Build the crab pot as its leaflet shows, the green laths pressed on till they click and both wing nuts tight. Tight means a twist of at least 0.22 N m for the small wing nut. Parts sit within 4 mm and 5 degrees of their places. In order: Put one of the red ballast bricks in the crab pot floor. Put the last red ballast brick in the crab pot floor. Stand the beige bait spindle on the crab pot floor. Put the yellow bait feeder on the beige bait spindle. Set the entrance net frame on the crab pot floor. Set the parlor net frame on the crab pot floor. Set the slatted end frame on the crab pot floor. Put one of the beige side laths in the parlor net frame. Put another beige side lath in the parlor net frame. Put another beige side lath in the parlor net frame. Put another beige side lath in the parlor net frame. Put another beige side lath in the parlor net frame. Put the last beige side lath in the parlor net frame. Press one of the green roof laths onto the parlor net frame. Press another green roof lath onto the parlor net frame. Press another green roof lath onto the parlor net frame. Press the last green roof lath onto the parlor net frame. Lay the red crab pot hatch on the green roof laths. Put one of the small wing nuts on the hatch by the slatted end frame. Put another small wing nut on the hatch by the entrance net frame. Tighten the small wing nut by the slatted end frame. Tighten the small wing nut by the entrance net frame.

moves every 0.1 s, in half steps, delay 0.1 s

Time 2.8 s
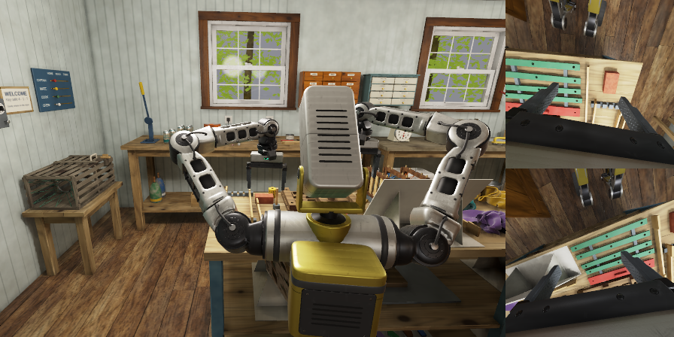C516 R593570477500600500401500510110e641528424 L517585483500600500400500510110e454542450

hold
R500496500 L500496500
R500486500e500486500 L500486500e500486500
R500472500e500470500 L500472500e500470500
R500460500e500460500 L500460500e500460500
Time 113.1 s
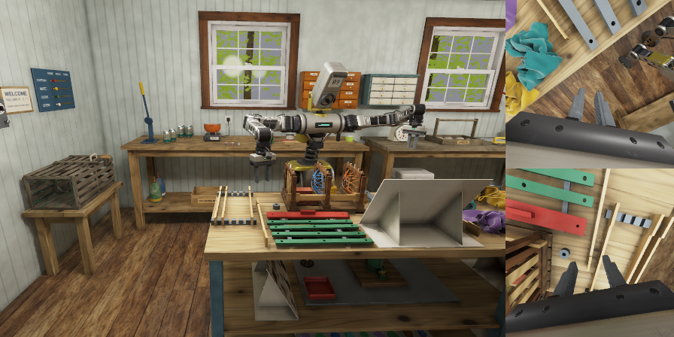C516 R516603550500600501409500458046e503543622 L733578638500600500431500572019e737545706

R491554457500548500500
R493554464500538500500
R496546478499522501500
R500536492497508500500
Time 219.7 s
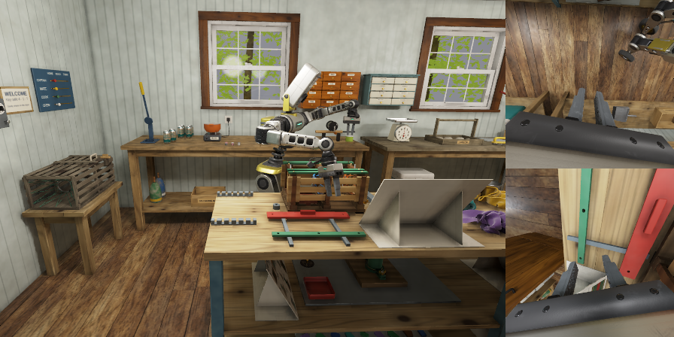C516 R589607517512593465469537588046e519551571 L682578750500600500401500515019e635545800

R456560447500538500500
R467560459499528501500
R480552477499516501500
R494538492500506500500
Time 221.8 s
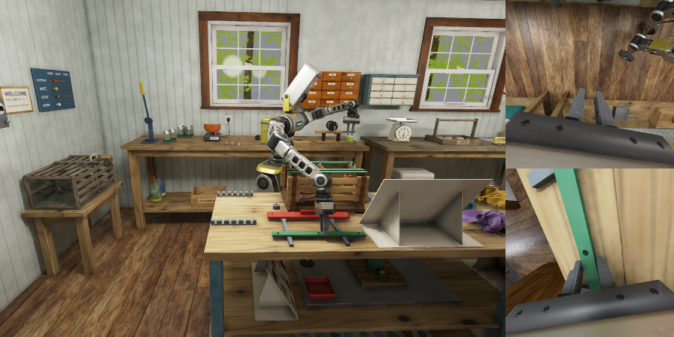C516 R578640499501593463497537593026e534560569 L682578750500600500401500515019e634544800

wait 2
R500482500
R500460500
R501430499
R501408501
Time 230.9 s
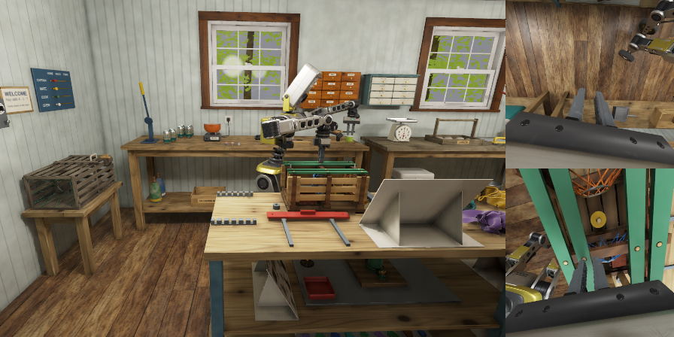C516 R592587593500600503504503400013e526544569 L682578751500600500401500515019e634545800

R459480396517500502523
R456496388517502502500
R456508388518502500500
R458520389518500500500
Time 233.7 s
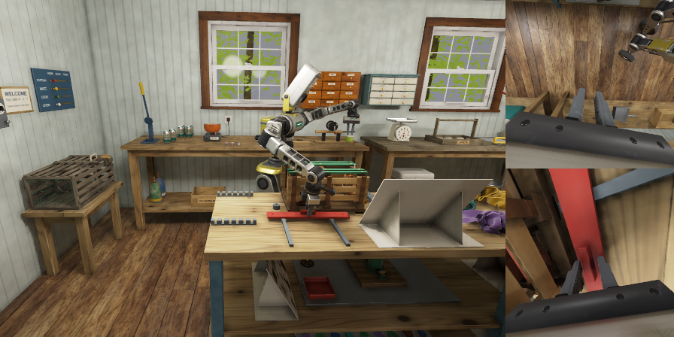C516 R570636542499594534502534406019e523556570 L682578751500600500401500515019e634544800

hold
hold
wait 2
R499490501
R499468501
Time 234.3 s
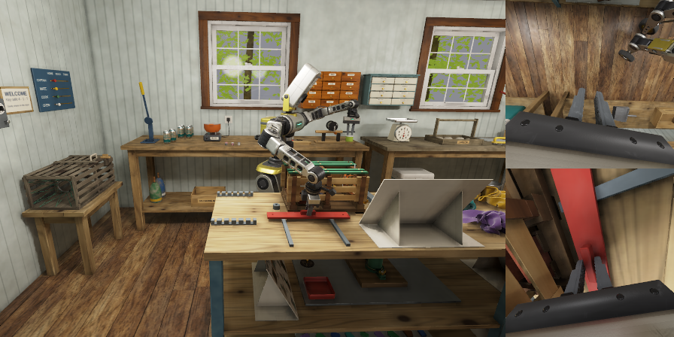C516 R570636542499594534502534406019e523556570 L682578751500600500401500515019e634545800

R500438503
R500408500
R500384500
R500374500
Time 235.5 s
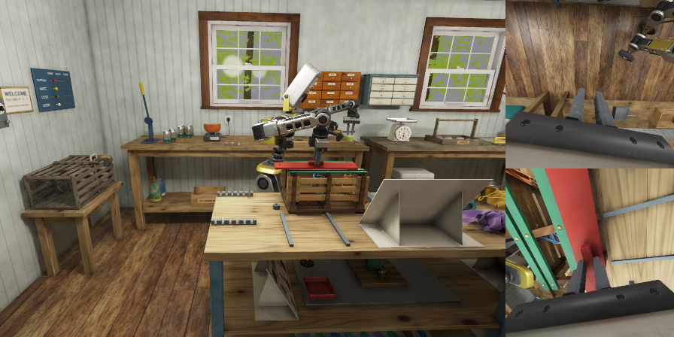C516 R579579559499598521503521402015e515547572 L682578750500600500401500515019e634544800

R554496598479498500500
R550506591482498500500
R539516570487500499500e535484494
R526524545491500498500e524488497
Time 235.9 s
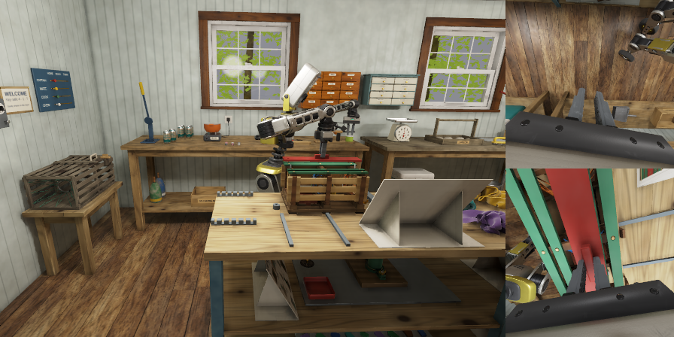C516 R591577579499600504504504400015e523544570 L682578750500600500401500515019e634544800

R514526521
R505524507
R501514501
hold
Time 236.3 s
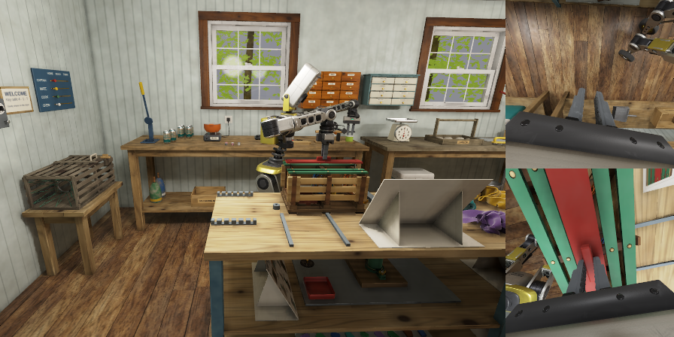C516 R594583585500600500504500400015e526543570 L682578750500600500401500515019e634544800

R500500500
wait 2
R500500500500498500500
R500502500
R500506500
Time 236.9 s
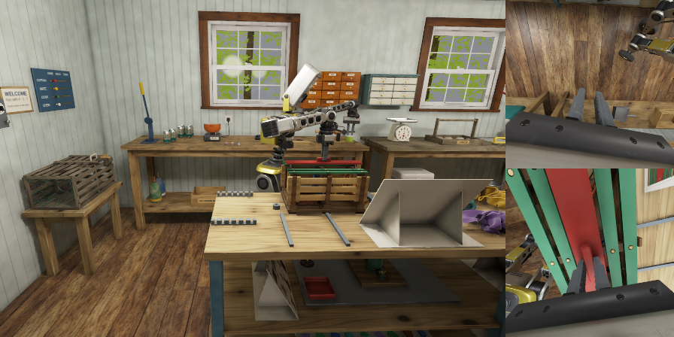C516 R594583585500600500505500400015e526543570 L682578750500600500401500515019e634544800

R500510500
R500512500
R500512500
R500510500
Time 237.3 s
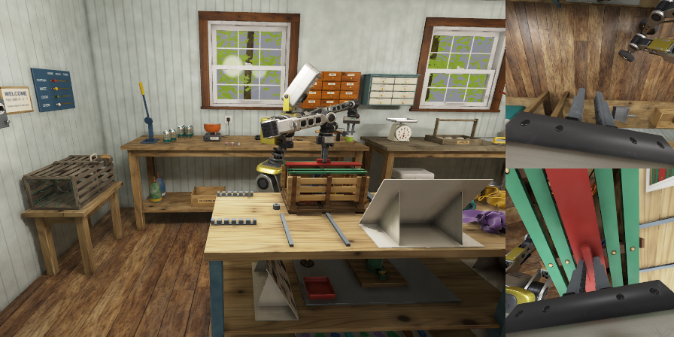C516 R594586585500600500505500400015e525543570 L682578750500600500401500515019e634544800

R500510500
R500512500
R500510500
R500508500
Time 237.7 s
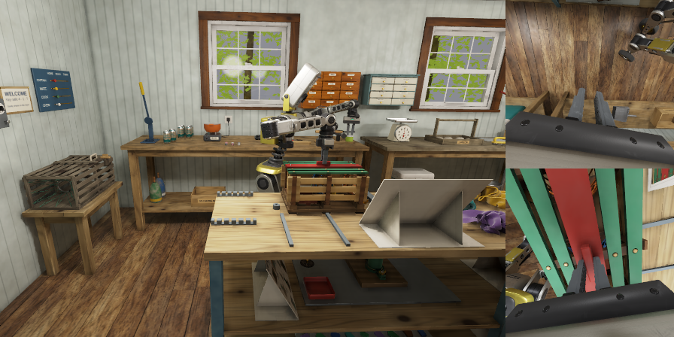C516 R594589585500600500505500400015e525544569 L682578750500600500401500515019e634544800

R500510500500500500515
hold
hold
hold
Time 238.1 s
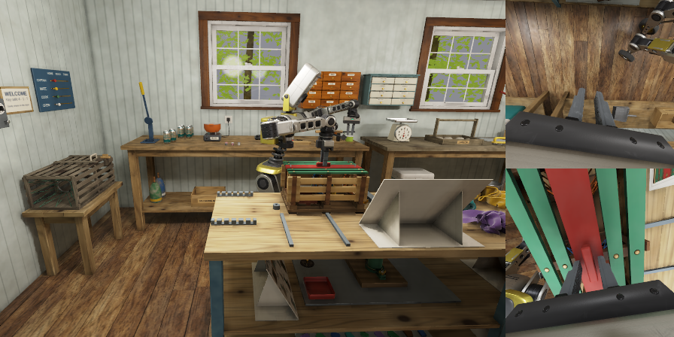C516 R594590585500600500505500400030e525545569 L682578750500600500401500515019e634544800

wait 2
R500484500
R506464503
R527450511500500503500
R553446521499502507500
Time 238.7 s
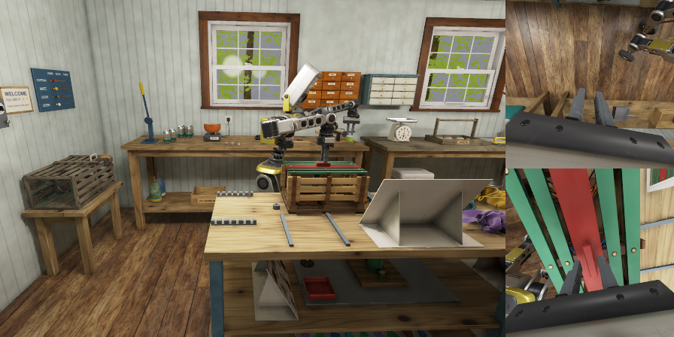C516 R597583586499600500505500400030e529542569 L682578750500600500401500515019e634544800

R581460533499504510500e608454506
R600480542499506513500e627456518
R610498545499506513500e635468530
R610512545499506513500
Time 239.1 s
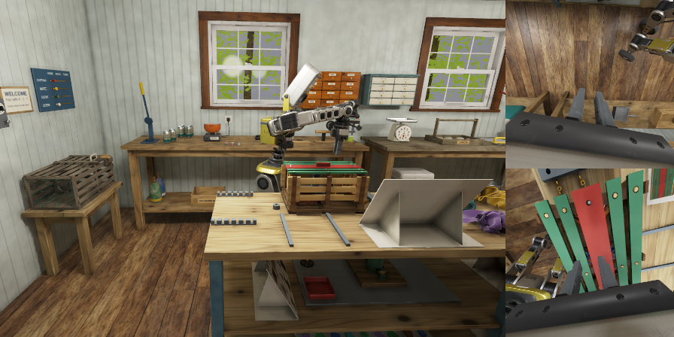C516 R614577593491600500502500400030e548535571 L682578750500600500401500515019e634544800

R608524544499506513500
R607536543501504511500
R604550543501504511500
R598562540499504510500
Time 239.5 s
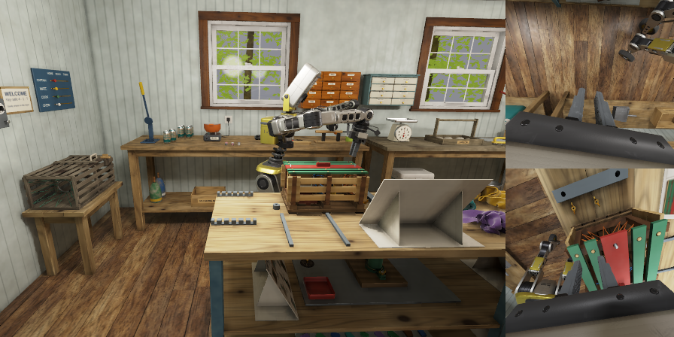C516 R641585604479598501497500400030e583535586 L682578750500600500401500515019e634544800

R585580534499504507500
R568596526500504506500
R542612513
R519622503500500500500
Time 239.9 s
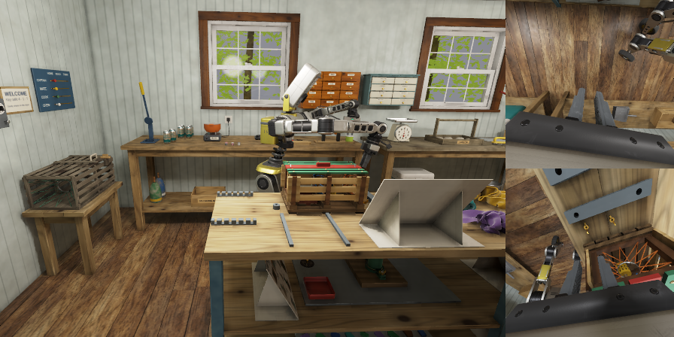C516 R656605610474597502494500400030e599546600 L682578751500600500401500515019e634544800

R504614498
R500596497
R499568499
R499542499
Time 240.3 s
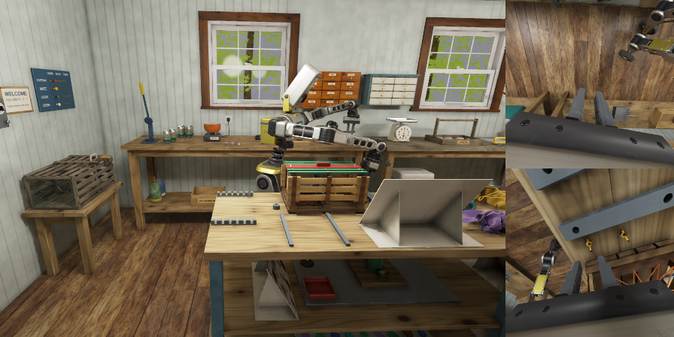C516 R657624610474596502495500400030e600556603 L682578750500600500401500515019e634544800

R500520500
hold
hold
hold
R500514497500500500484
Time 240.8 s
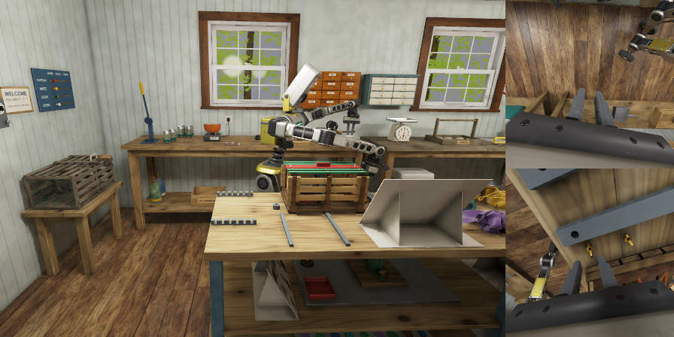C516 R657628610474597502495500400030e601559603 L682578750500600500401500515019e634544800

R500530497500498500500
R497542497500496500500
R494544500500496500500
R492538500
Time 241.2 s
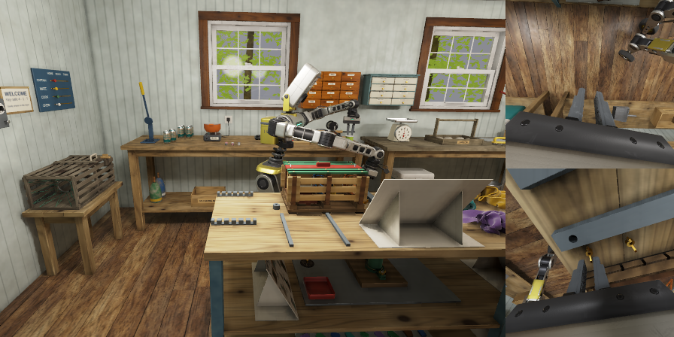C516 R656634610474597501496500400014e601562604 L682578750500600500401500515019e634544800

R494528500
R496516499
hold
hold
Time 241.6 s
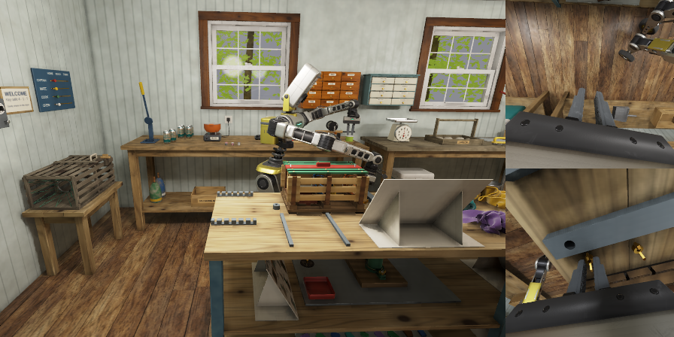C516 R655640610474597501497500400014e601565605 L682578750500600500401500515019e634544800

R500500500500500500486
hold
hold
hold
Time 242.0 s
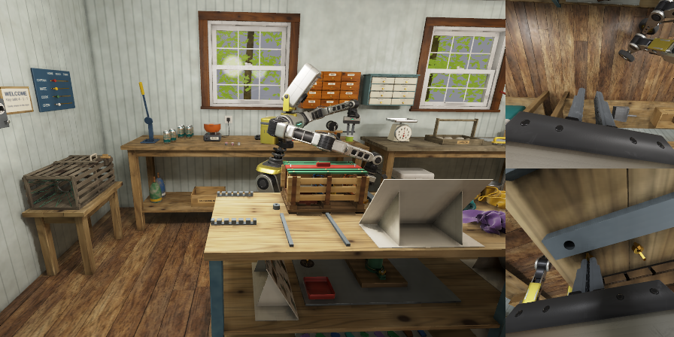C516 R655640610474597501497500400003e600565605 L682578750500600500401500515019e634544800

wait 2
R500480500
R500456500
R500428500
R500404500
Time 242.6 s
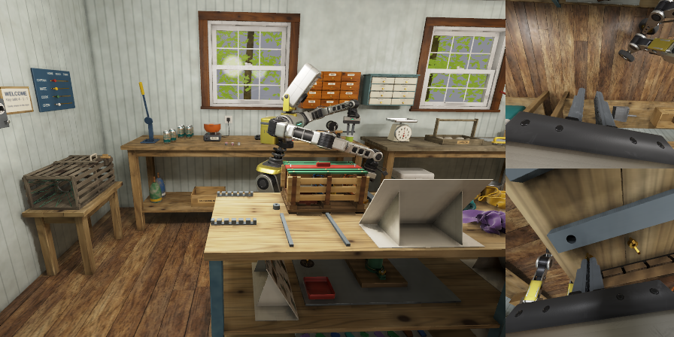C516 R655634610474597501497500400003e600563603 L682578750500600500401500515019e634544800

R497382500500502500500
R493370499499504501500
R486368501500510503500e484426485
R476374503501516501500
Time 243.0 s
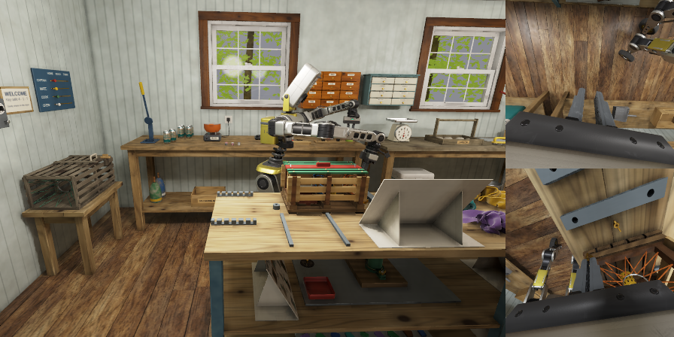C516 R654607610474597501494500400003e597549598 L682578750500600500401500515019e634544800

R463384502500524500500
R453396501501530501500
R449418500501534501500
R450444501500534503500e453456471
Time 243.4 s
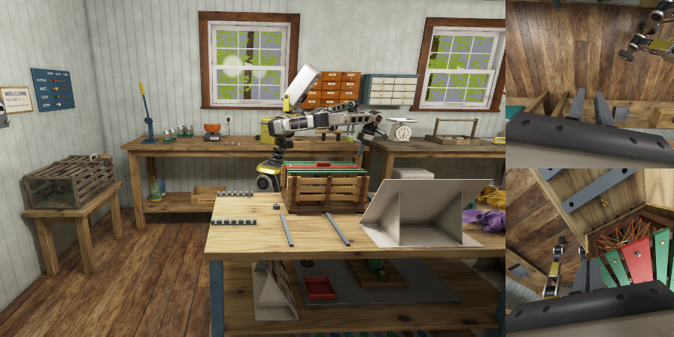C516 R645583610475597507475500403003e590535592 L682578750500600500401500515019e634544800

R462474500500528503500e462466479
R477496501501518501500
R489504501501508501500
R497502500500502500500
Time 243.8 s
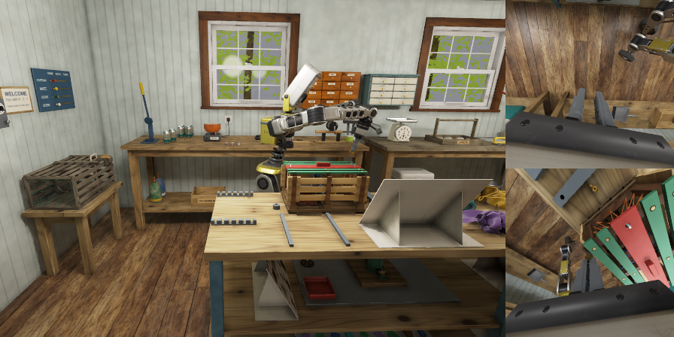C516 R638578611476596511458500409003e582529587 L682578750500600500401500515019e634544800

hold
hold
B500500499
B500500493
B500500483
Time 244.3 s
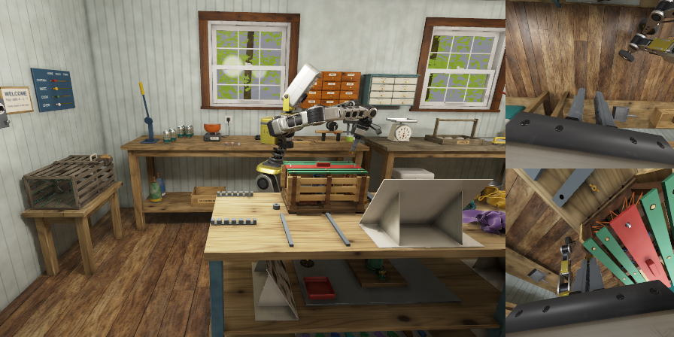C516 R638578611476596511458500409003e581529586 L682578750500600500401500515019e635544800

B500500470
R497500497 L500500497 B500500458
B500500448
L500500497 B500500439
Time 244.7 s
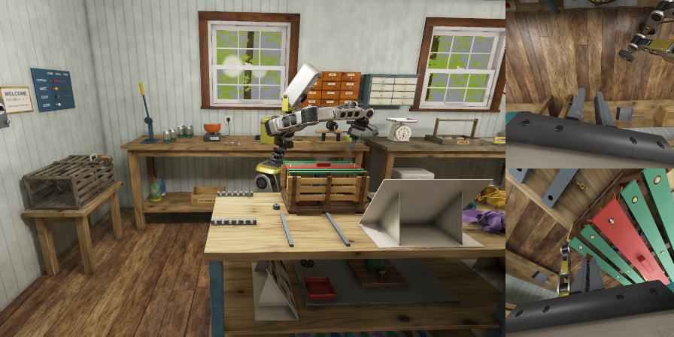C516 R628578602477596513449500414003e567529584 L687578736500600500403500525019e647544789

B500500432
B500500428
R499500499 B500500426
L500498500 B500500425
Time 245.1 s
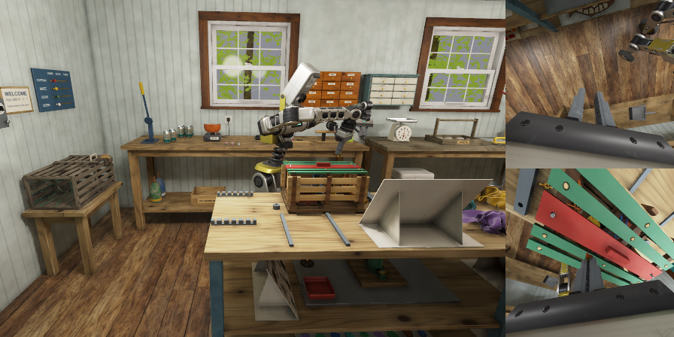C516 R609578590480597517434500425003e548529583 L692578711500600500409500542019e660544772

B500500427
B500500431
B500500437
B500500445
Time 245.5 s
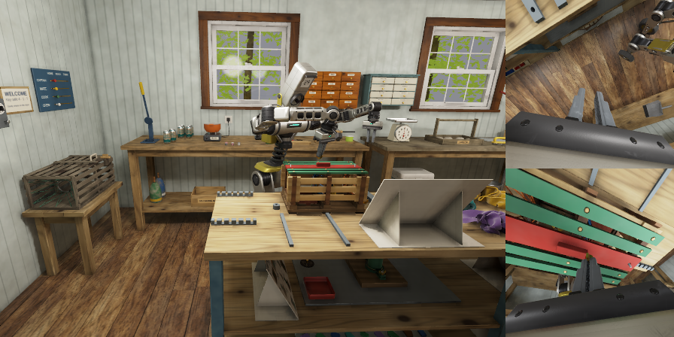C516 R583578580485597521419500442003e522529587 L691578679500600500421500562019e674544746

B500500455
R503500500 B500500465
B500500477
L500502503 B500500490
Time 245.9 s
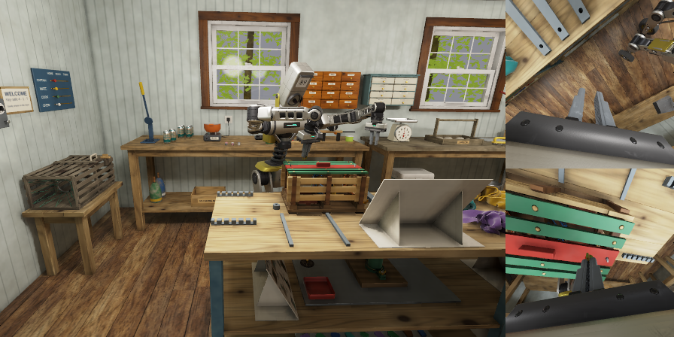C516 R565578576488597523411500455003e505529593 L687578658500600500432500573019e681544726

R501500501 L502502504
hold
hold
R500500500
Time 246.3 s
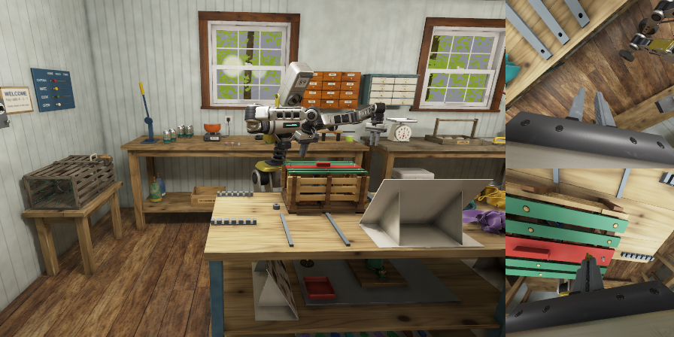C516 R565578576488597523410500455003e505529593 L687578657500600500432500573019e681544726

hold
hold
R495494506500506500500
R486488512500514500500
R476492521500524500500
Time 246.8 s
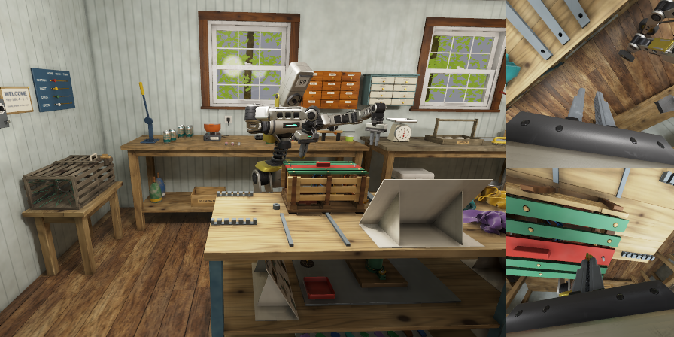C516 R564577577489596524410500457003e504529593 L687579657500600500432500573019e681544726

R468500530500534500500
R461506535500538500500
R461514535500538500500
R470522527501530501500
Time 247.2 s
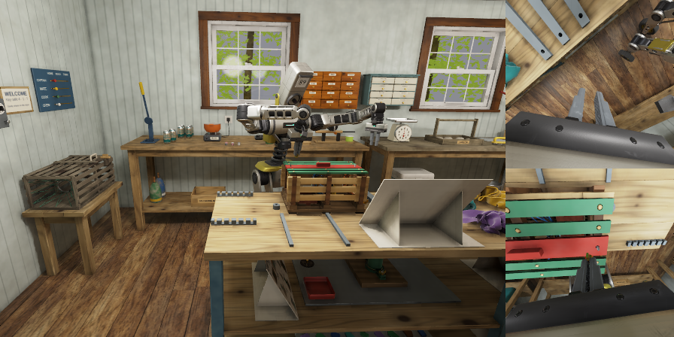C516 R557577583495597525402500479003e493529594 L687578657500600500432500573019e681544726

R481524518503520500500
R492524509500510500500
R497522503
R500512500
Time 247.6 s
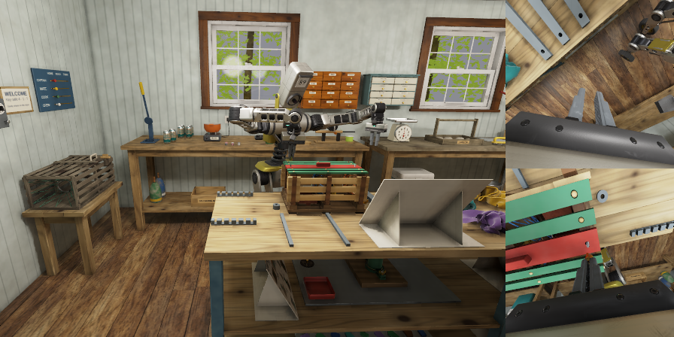C516 R553582587499597526400500496003e485531596 L687578657500600500432500573019e681544726

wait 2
R500500500
hold
R500502494
R498502490
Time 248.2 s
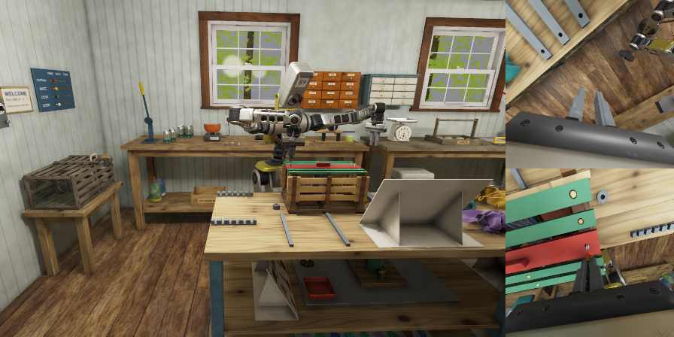C516 R553584587499597526400500496003e485531596 L687578657500600500432500573019e681544726

R499504489503500500500
R499504489
R501504490
R500504492
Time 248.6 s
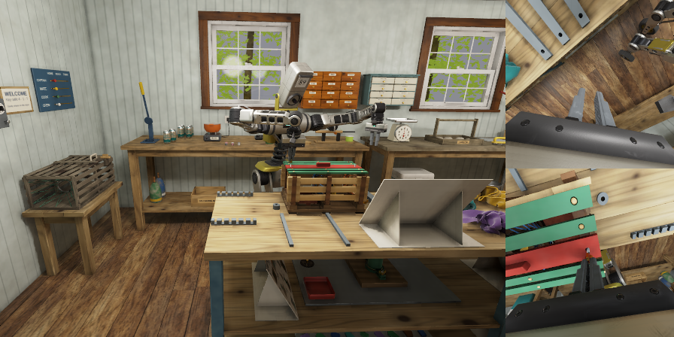C516 R553584585499596527400500496003e486532595 L687578657500600500432500573019e681544726

R498508496
R499510499
R500510500
R501510501
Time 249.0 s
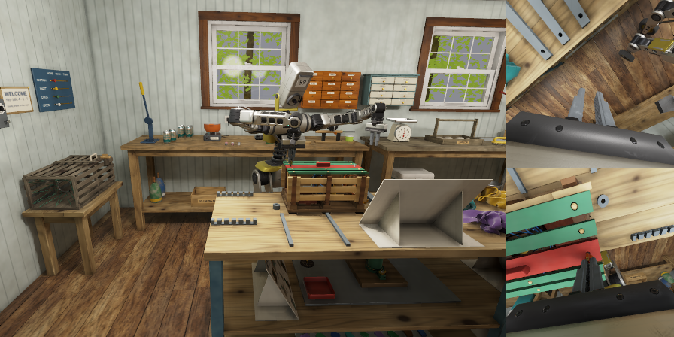C516 R552586584499596527400500496003e486533595 L687578657500600500432500573019e681544726

R500512500
R500508500
hold
hold
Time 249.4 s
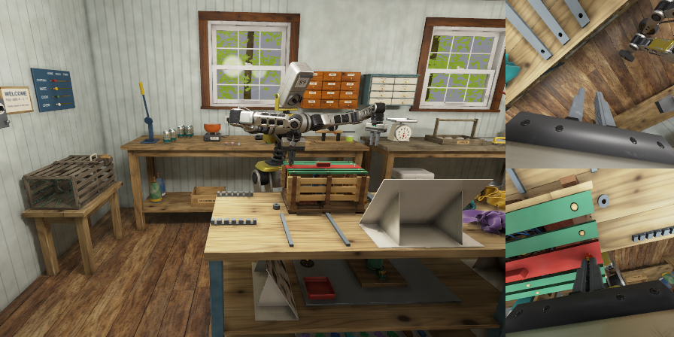C516 R553588584499596527400500496003e486534595 L687578657500600500432500573019e681544726

R500502500500540500500
R500502500500578500500e464494513
R501502499500590500500
R501504499500592500500
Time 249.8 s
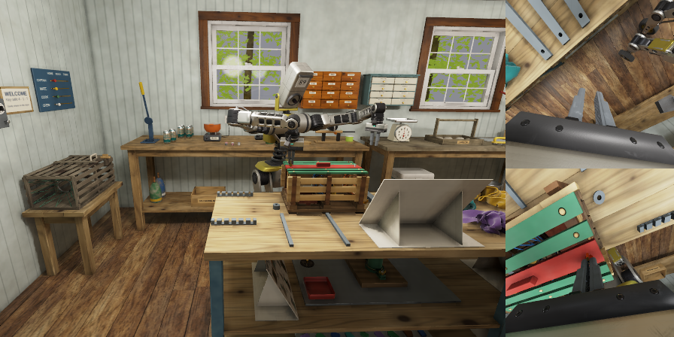C516 R553588584509596525405500533003e480533597 L687578657500600500432500573019e681544726

R501504499500592500500
R501504499500586500500
R501502499500552500500
R500502500500518500500
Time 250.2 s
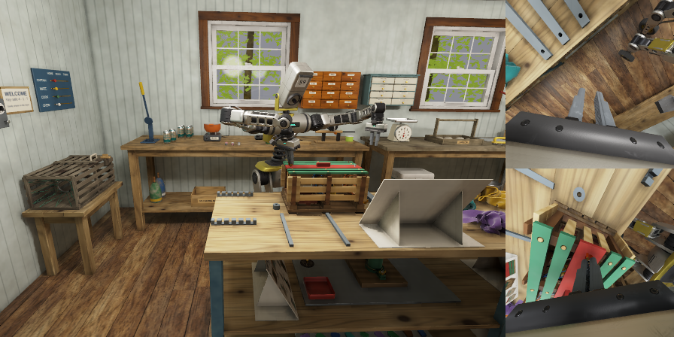C516 R553588584522596516440500580003e474532600 L687578657500600500432500573019e681544726

hold
hold
L497492494500492500500
L494488486501484499500
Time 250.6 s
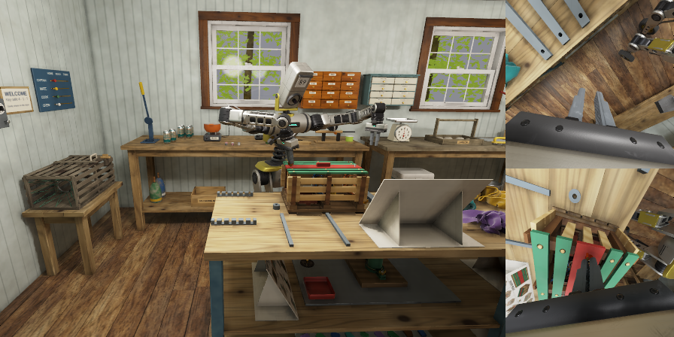C516 R553588584523596514447501585003e472532601 L687578657500600500432500573019e681544726

L490490475501470499500
L487498464501458499500
L484504456501448499500
L479510451504444498511
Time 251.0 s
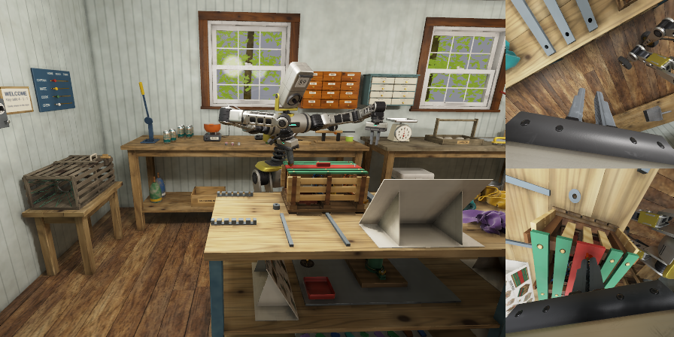C516 R553588584523596514447501585003e473532601 L685577652501600501418500557019e681541721

L478512450504442498500
L479514449503440500500
L481516450503440500500e496478451
Re503494500 L478518450503440500500e493478451
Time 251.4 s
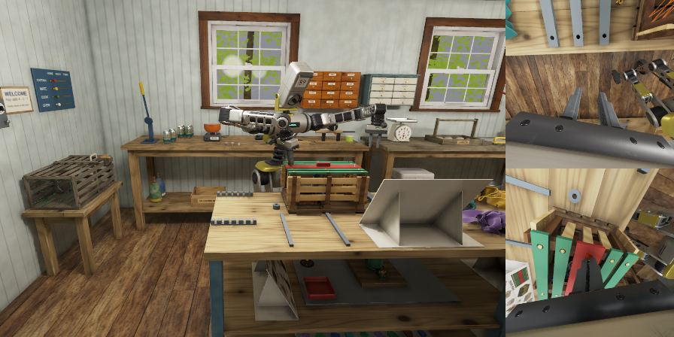C516 R553588584523596514447501585003e473532601 L680579641500600505401500516030e682537710

L478518450503440500500
L478520450503440500500
L478522450503442500500
L478522450501442501500
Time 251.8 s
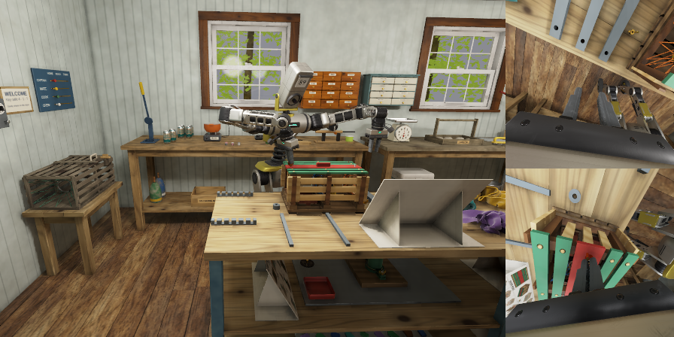C516 R553588584523596514447500585003e473532601 L674584629497600507406500465030e680533695

L481524450503440503500
L479524449503440503500
L478524450501442501500e486498455
L478526450501442501500e484496456
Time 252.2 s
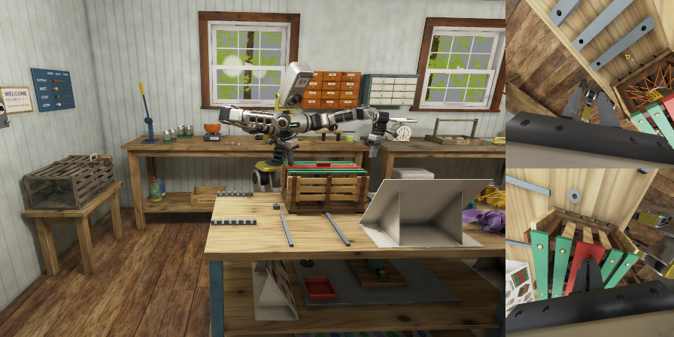C516 R553588584523596514447500585003e473532601 L670589619493599508427500432030e678533687

L478528450502442504500
L478528447500442503500
L478530447500442503500
L479532449500442503500
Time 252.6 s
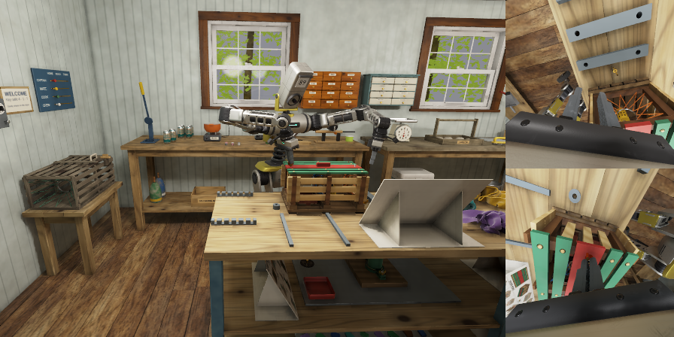C516 R553588584523596514447500585003e473532601 L665594608488599505464500407030e674533677

L479534449500442503500
L479536449500442503500
L481540450499444504500
L482546454499448504500
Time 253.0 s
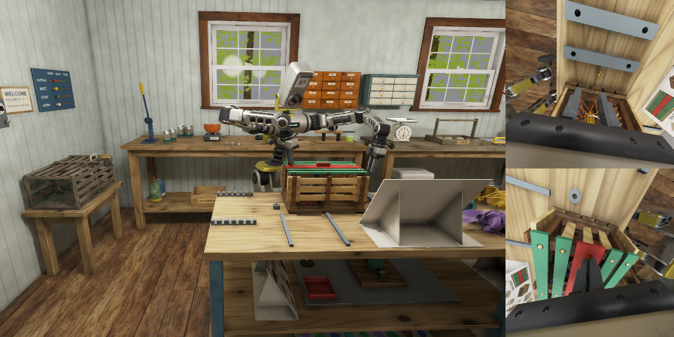C516 R553588584523596514447501585003e473532601 L660602597485599499507500400030e670537668

L486552465499460501500
L492558476499474501500
L497570489499488501500
L500578497
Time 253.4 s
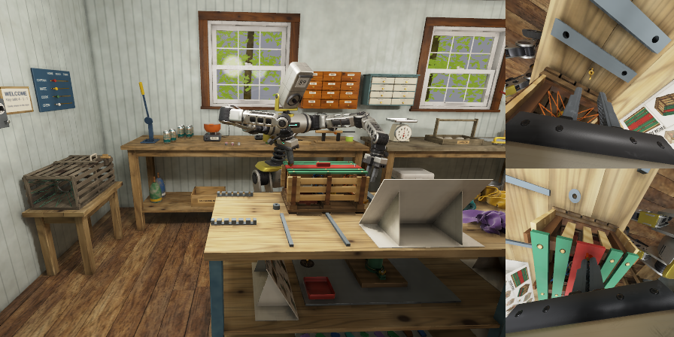C516 R553588584523596514447501585003e473532601 L657613589484598494538501407030e667542662

L500564500
L500542500
L500520500
hold
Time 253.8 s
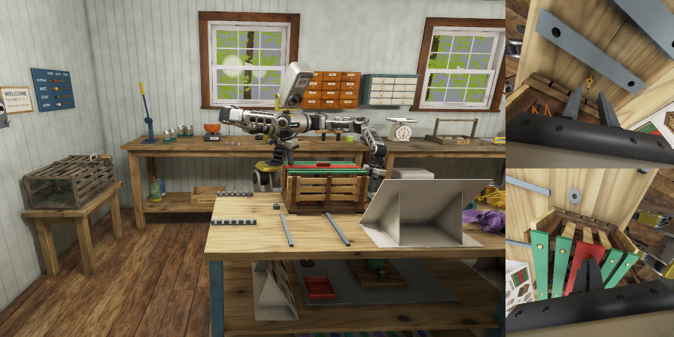C516 R553588584523596514447500585003e473532601 L657627588483598494539500408030e666549660

hold
L497516500500500500484
L497532500
L494542500
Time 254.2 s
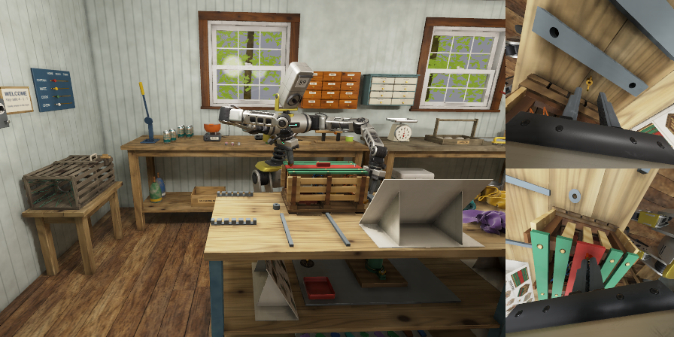C516 R553588584523596514447501585003e473532601 L656629588484598493539500408028e665551660

L493544499
L493538496
L494528497
L497516500
